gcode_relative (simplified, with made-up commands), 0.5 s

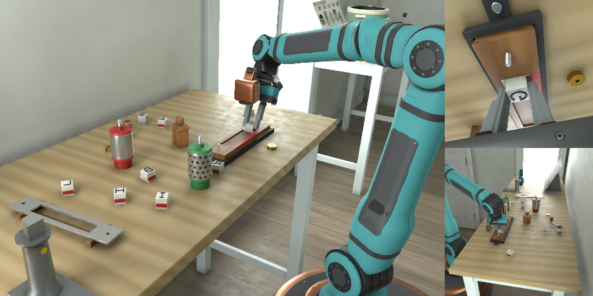R 469 -90 45, 0 38 -93, -100 -5 -2, 26. Camera -145 943 518, 52 -74 -42, -82 -58 2

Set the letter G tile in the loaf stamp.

G91 G1 X-0.5 Y-0.8 Z-0.5 A0.1 B0.1 C0.0 S19.8
